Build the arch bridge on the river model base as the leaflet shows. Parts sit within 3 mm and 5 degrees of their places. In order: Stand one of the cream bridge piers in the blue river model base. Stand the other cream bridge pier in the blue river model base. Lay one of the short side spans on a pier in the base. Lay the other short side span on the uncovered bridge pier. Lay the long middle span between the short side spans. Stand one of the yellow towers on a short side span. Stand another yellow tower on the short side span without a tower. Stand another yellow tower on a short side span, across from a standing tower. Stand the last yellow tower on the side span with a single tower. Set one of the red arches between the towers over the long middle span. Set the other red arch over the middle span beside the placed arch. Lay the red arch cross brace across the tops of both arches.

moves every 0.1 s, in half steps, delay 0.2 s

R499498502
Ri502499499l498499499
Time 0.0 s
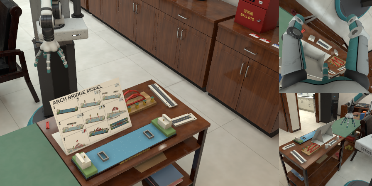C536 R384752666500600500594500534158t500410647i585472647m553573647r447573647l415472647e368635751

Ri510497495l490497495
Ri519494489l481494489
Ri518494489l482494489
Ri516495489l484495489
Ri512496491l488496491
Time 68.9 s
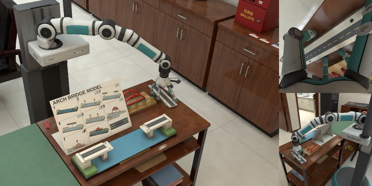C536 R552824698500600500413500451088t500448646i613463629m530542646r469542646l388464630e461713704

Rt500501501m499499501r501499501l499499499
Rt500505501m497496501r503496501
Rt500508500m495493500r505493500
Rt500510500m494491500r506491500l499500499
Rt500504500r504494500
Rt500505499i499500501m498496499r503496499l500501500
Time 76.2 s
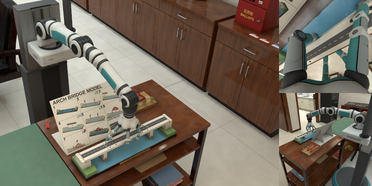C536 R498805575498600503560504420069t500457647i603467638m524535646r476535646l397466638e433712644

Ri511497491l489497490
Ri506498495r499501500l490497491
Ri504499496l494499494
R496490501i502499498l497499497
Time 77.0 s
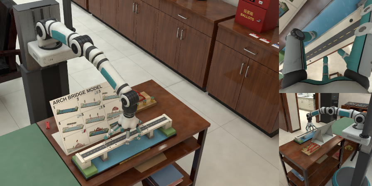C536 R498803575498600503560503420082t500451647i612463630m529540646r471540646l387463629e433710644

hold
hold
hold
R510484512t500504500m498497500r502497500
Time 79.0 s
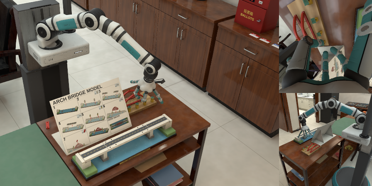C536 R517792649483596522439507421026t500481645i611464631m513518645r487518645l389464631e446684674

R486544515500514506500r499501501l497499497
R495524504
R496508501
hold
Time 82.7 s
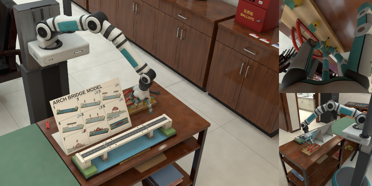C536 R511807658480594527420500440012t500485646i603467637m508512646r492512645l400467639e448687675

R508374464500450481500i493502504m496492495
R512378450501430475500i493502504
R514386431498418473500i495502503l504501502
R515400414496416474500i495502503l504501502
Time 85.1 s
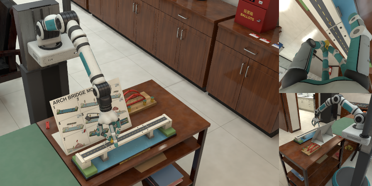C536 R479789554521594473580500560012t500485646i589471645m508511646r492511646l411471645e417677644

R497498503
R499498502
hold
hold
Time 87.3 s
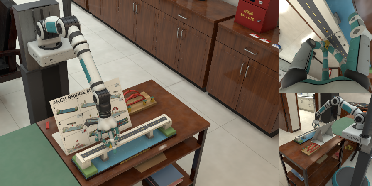C536 R477798554518595474580501559012t500485646i589471645m508511646r492511646l411471645e418683642

hold
R499500502
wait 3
Rt500505497m499495497r501497498
Rt500500501m500499500r500499500
Rt500499500m500501500r500501500
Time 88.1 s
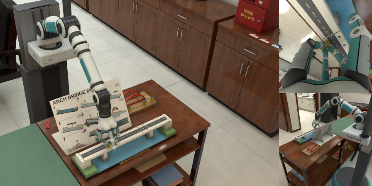C536 R478798554518595474580501559012t500485646i589471645m508511646r492511646l411471645e418683642

Rm501501500r499501500
Rt500500499m501501500r499501500
Rt500499499i502499499m502502500r499501500l498499499
Rt500495499i503499499m504505500r497504500l497499499
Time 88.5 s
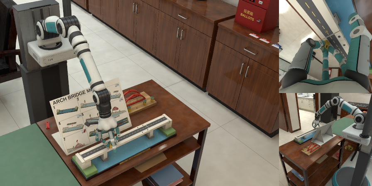C536 R478798554518595474580501559015t500483647i589471645m509512646r491512646l411471645e418683642

Rt500492499i513496493m505506500r495506500l488496494
Rt500494501i516495491l487496492
Ri515495490r497504501l487496492
R496486501t500500501i512496491m501502501l488496491
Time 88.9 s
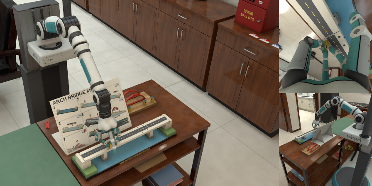C536 R478798554518595474580501559024t500479646i593470643m512516646r489515646l406470643e418683642

R496468501i508497493l490497492
R500444506
R503424518501504498500l497499497
R512412540507520496500i502499498
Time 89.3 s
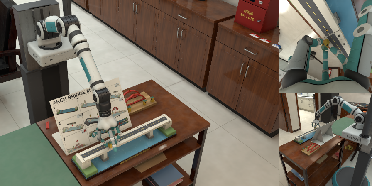C536 R477796554518595474580501559031t500476647i611464631m514519647r486519646l391464632e417681642

R522408566512544492500l498499498
R532412584517562488500l497499497
R535420594521574487500i501500499
R536430598521578487500l498500498
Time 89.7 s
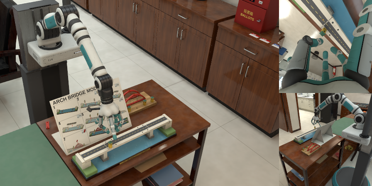C536 R481776565518595475591494540032t500476647i612463630m514519647r486519646l389464631e416665653

R537438600521580487500
R540444603519580488500l498499498
R541452607520582490500
R544458608520582492500
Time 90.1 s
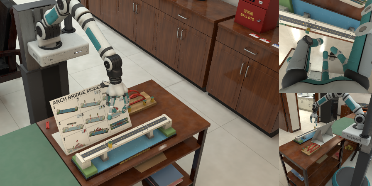C536 R489762585514597480597482483032t500476647i613463629m514519647r486519646l389464631e416655665

R544466608519582492500l499500499
R545474612517582493500
R547482613517580493500
R549490613515580495500
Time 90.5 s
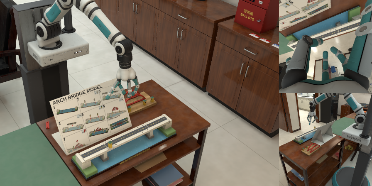C536 R497754605511598484574482435032t500476647i613463629m514519647r486519646l387463629e417652673

R550502610515582495500
R550512610513584496500
R550524608514584498500
R552536608512586498500
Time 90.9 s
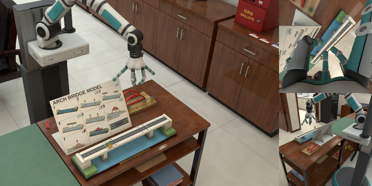C536 R508753630507599490523488403032t500476647i613463629m514519647r486519646l387464629e422651682

R553552603511586501500
R549564598511586501500
R546578588509580501500
R543588579506568500500
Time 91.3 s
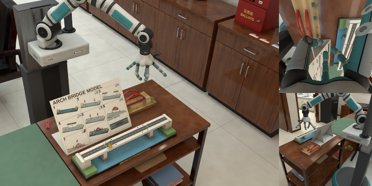C536 R521763655502600496454497411032t500476647i613463629m514519647r486519646l387464629e434658689

R538602568504544501500
R532608557504522499500
R525608540
R516600526499502498500
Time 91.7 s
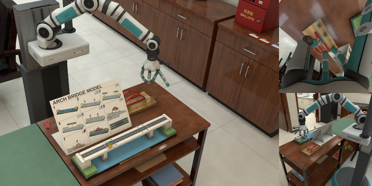C536 R530783672499600500422499438032t500476647i613463629m514519647r486519646l387464629e445671692

R506580513
R502554506
R498526501
hold
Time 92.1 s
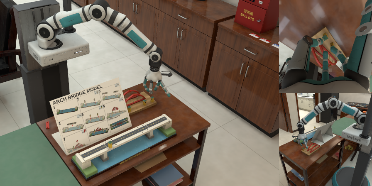C536 R534803677499600500420499440032t500476647i613463629m514519647r486519646l387464629e452682693

hold
hold
hold
hold
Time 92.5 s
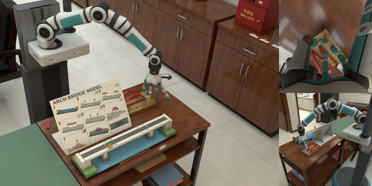C536 R534805677500600500420500439032t500476647i613463629m514519647r486519646l387464629e452683693

hold
R498496499
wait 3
R498508501
R499520502500502500500
R499534502
R496542501
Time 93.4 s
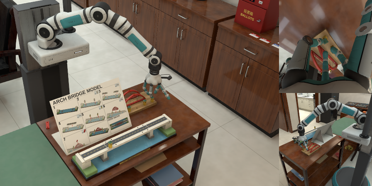C536 R534807677500600500420500440032t500476647i613463629m514519647r486519646l387464629e453685693

R496538501
R496526501
R498512501
hold
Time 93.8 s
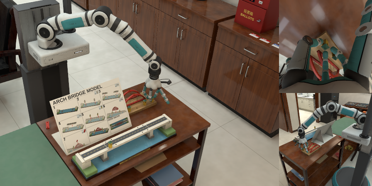C536 R534814677500600500420500440032t500476647i613463629m514519647r486519646l387464629e454689692

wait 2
Rt500504500m498497500r502498500
Rt500506500m497496500r503496500
Rm497495500
Rt500506500m497495500r503496500
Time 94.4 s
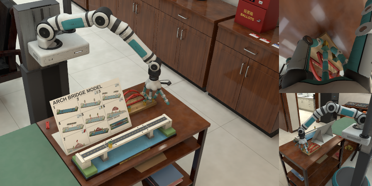C536 R534816677500600500420500440031t500477647i613463629m514519647r486519647l387464629e455690692

Rt500506500m496495500r503496500
Rt500506500m496495500r503496500
Rt500502500r503496500
Rt500503498m498497498r501499499
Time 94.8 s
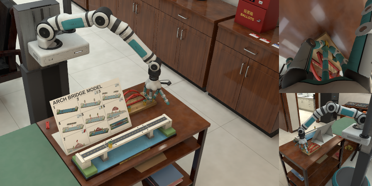C536 R534816677500600500420500440016t500485647i613463629m510513648r490514647l387464629e455690692

Rt500507496i498501502m496495496r503496497l502500502
Rt500512493i495502505m494492494r504494495l506502505
Rt500513493i494502505m493490494r506492495
Ri494502505m494491494r505492495l506502505
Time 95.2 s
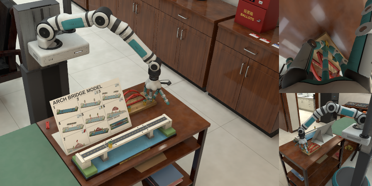C536 R534816677500600500420500440014t500486647i612464630m509512647r491513647l388464630e455690692

R498492499t500510495i494502505m495492495r504493496l506502505
R498480499t500508496i494502505m496493496r503494497l506502505
R495466497i494502505l506502504
R495454491i495502504l506502504
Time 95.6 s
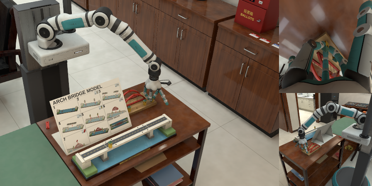C536 R534815677500600500420500440013t500486647i605466636m508512647r491513646l395466636e454689692

R493446469i497501502l507502504
R486444440m497493496r503494497l507502504
R481448416
R479456404l505502503
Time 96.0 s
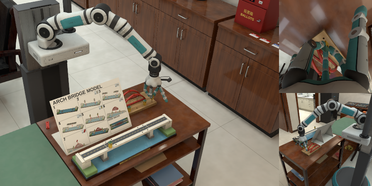C536 R533805672500600500420500440013t500486647i599468641m508512647r491513646l403469641e451683690

R478462400
R475464399
R475466399
R477470396
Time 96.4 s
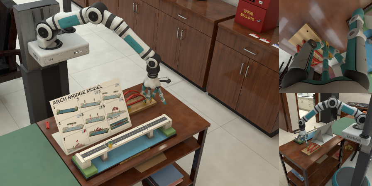C536 R529797651500600500420500440013t500486647i597469642m509512647r491513646l408471644e447680680

R477474396
R475476397
R475478397
R474482395
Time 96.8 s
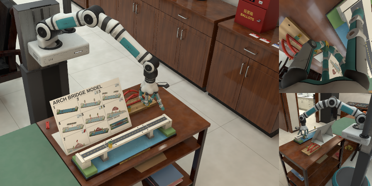C536 R525792632500600500420500440013t500486647i597469642m509512647r491513646l409471645e444682673

R475488399500498500500
R477496405
R481508424
R486520454
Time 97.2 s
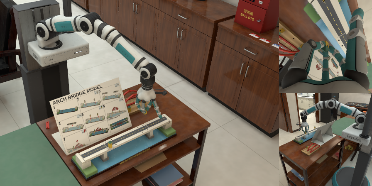C536 R520788607500600501420500440013t500486647i597469642m509512647r491513646l409471645e441691660

R492520481t500510495r502493497l501500500
R496510495
hold
hold
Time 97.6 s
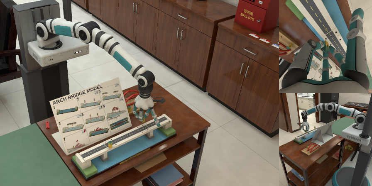C536 R518792598499600500420500439013t500486647i597469642m509512647r491512646l410471645e441697657

hold
R497504503499506498500
R497510503501510496500
R496510501501508498500
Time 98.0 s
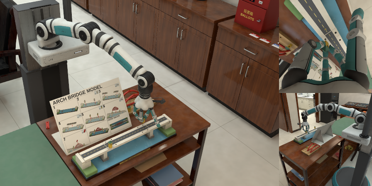C536 R518793598500600500419500441013t500486647i597469642m509512647r491512647l410471645e441697657

R496506499
R496506501
R496506501
hold
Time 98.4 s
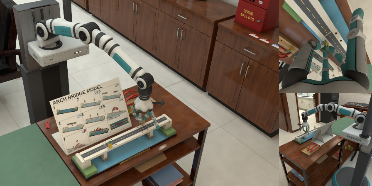C536 R518795598501600501417501444013t500486647i597469642m509512647r491512647l410471645e441698656

hold
hold
R496504501
R496510501
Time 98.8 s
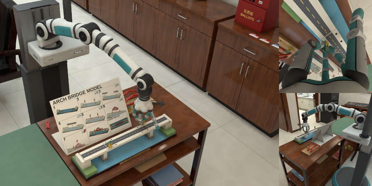C536 R518795598501600501417501444013t500486647i597469642m509512647r491512647l410471645e441698656

R496512501
R498508501
hold
hold
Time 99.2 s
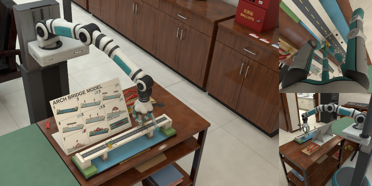C536 R518798598501600501417501444013t500486647i597469642m509512647r491512647l410471645e441699656

Rt500507496m498494497r502495497l501500500
Rt500502499i501500500m499498499r501498499l501500500
Rt500499500m500501500r500501500l499500500
Rr499501500l499500500
Rt500499500m501501500
Ri499500501r499501500
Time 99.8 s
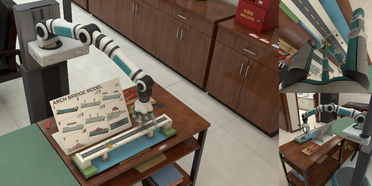C536 R518798598501600501417501444015t500485647i597469642m509513647r491513647l410471645e441700656

Rt500497500i500500501m502502500r498503500l499500499
R496498501t500493499i506498496m504505500r496505500l492497495
Rt500492499i510496492m505506499r495506500l487496492
Ri508497494r497504500l487496492
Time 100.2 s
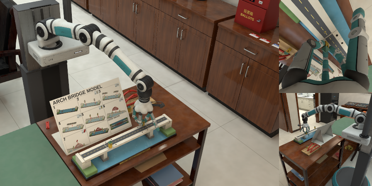C536 R518798598501600501417501444018t500484647i597469642m510514647r490514647l410471645e441700656

Rm502502500l489496492
Ri509497492l491497493
R496494501i507498494l493497494
R496478501i507498494l495498496
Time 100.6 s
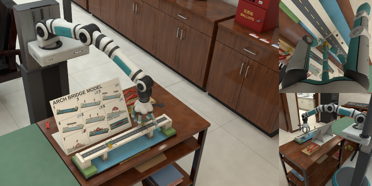C536 R518798598501600501417501444032t500476646i605466636m514519646r486520646l395466635e441700656

R497460503i504499496l497499497
R499448509i503499497l497499498
R499446523
R502460554505500503500i504499496
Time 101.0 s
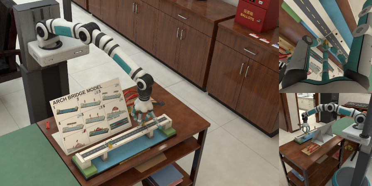C536 R518794598501600501417501444032t500476646i611464631m514519647r486520646l389464630e441697657

R504478582509498508500i503499497
R506496601511498509500i503499497
R506504607514498510500
R504510608514498510500
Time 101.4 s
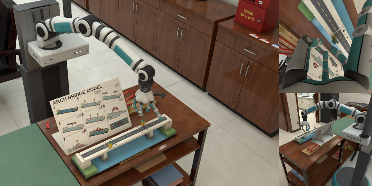C536 R519787609499600503418501443032t500476646i611464631m514519647r486520646l387463629e441688661

R506514607514498510500
R506518607514498510500
R505522605516498510500
R504526603516498510500
